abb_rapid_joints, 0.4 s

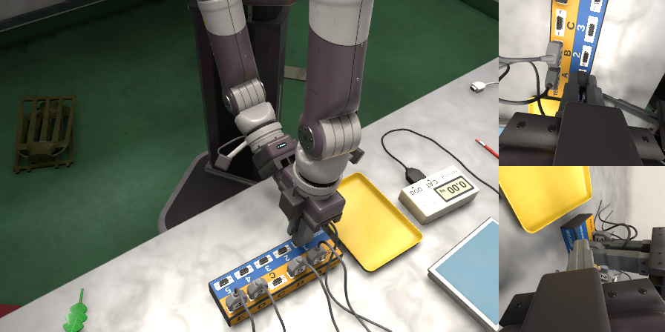R joints -63 72 40 49 14 -42 -95, 367 324 861, 54 68 -50, 31 39 87, 0. L joints 25 44 45 75 21 14 -84, 420 339 870, 8 -6 -100, -62 -78 -1, 14. Torso joints 840. Camera 800 399 1486, -60 -24 -76, -36 93 -1
T_ROB_R: MoveAbsJ [-62.6,72.2,40.4,48.6,14.3,-41.6,-95.0], vmax, fine, tool0;
T_ROB_R: g_MoveTo 0.0;
T_ROB_L: MoveAbsJ [25.3,43.9,45.3,75.1,21.4,13.6,-84.3], vmax, fine, tool0;
T_ROB_L: g_MoveTo 13.7;
Set_torso [840.2];

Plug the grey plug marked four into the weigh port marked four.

T_ROB_R: MoveAbsJ [-62.3,72.2,40.4,48.6,13.8,-41.6,-94.8], vmax, fine, tool0;
T_ROB_L: MoveAbsJ [25.3,42.8,45.7,75.7,21.8,13.6,-84.9], vmax, fine, tool0;
T_ROB_L: g_MoveTo 24.7;
